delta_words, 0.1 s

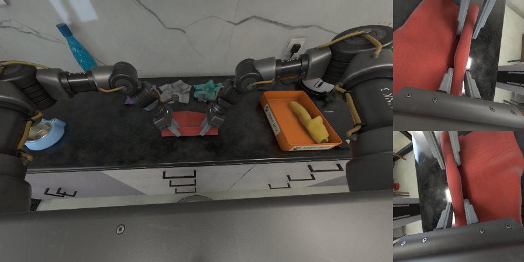R 26 494 336, -48 84 -23, -5 24 97, 26. L -83 494 331, 51 84 -18, 5 -24 -97, 26. Base. Head -3 56. Camera 519, 0 83 56, 100 0 0

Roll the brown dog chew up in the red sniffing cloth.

R up 2 away 1 tipnear 8 close 4 L left 1 up 2 away 2 tipnear 8 tipright 1 close 4 B500500500
